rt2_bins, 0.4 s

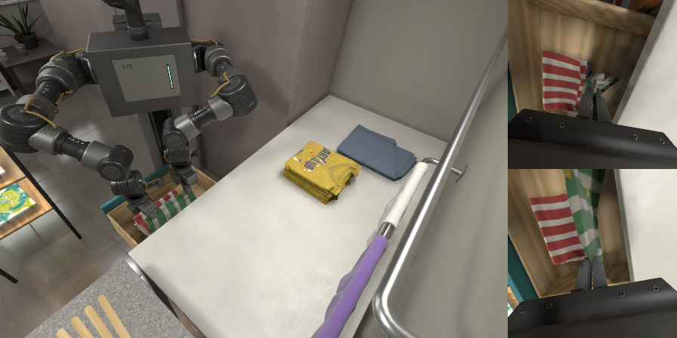R 527 -88 819, -8 14 -99, 86 51 0, 5. L 445 49 817, 0 0 -100, 86 51 0, 4. Base. Camera 1164 48 1649, -65 25 -72, 32 95 4

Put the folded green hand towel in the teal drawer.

0 109 117 98 128 128 128 255 109 117 98 128 128 128 255 128 128 128
